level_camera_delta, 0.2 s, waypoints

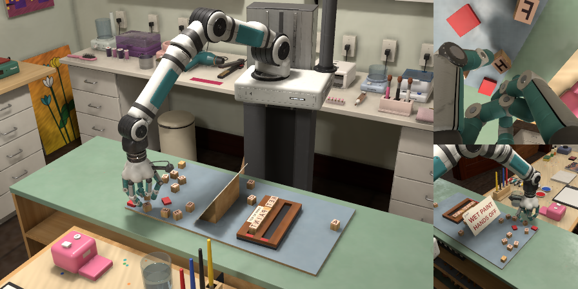R -266 873 1318, 0 100 0, -87 0 -49, 31, tips 0 -37 147, -14 4 119, 10 13 147, -10 13 147, 20 7 92. Base. Camera 927, -2 46 89, 100 4 0

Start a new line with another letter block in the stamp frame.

R500510500500500500499t500500500i497501496m501501500r500500500l500500501 B500500500
